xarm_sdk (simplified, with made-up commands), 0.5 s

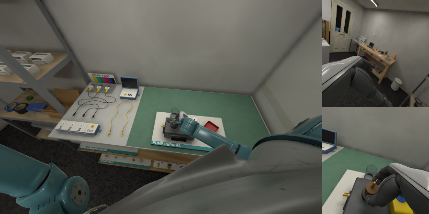R 403 -289 937, 31 25 -92, 62 -78 0, 43, tips 15 17 124, 21 76 126, 4 76 125. L 409 409 1357, 79 38 -48, 43 -90 0, 96, tips 15 12 123, 21 -106 124, 4 -106 125. Base. Head -26 51. Camera 87 -33 1572, 57 -28 -78, -44 -90 0
right.set_servo_cartesian([403.5, -289.1, 936.6, -179.8, -23.1, 38.2])
right.set_gripper_position(385)
right.move_thumb(14.9, 17.5, 124.2)
right.move_index(21.4, 75.8, 125.5)
right.move_middle(4.2, 76.2, 125.3)
left.set_servo_cartesian([408.8, 408.7, 1357.4, 179.6, -61.0, 25.8])
left.set_gripper_position(850)
left.move_thumb(15.1, 12.0, 123.1)
left.move_index(21.2, -105.6, 124.3)
left.move_middle(4.1, -106.2, 125.3)
base.move(0.0, 0.0, 0.0)
head.move(-26.1, 50.8)

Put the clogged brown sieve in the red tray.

right.set_servo_cartesian([405.9, -287.4, 929.9, -179.8, -23.1, 38.2])
right.set_gripper_position(254)
right.move_thumb(15.0, 24.7, 124.2)
right.move_index(21.4, 66.4, 125.5)
right.move_middle(4.2, 66.8, 125.3)
left.set_servo_cartesian([408.5, 408.2, 1357.3, 179.6, -61.0, 25.8])
